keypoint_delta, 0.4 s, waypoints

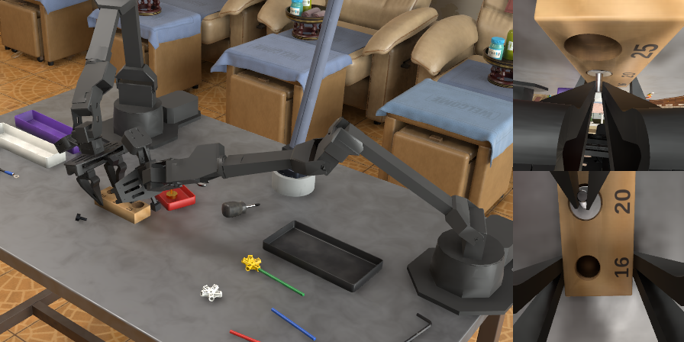R -296 851 1439, 20 97 -15, -58 -1 -81, 48. L -253 824 1415, -60 56 58, -69 1 -72, 5. Camera 869, 2 47 88, 100 -4 0

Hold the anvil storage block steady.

R500500500497500496503500503 L501501500486501486512501513
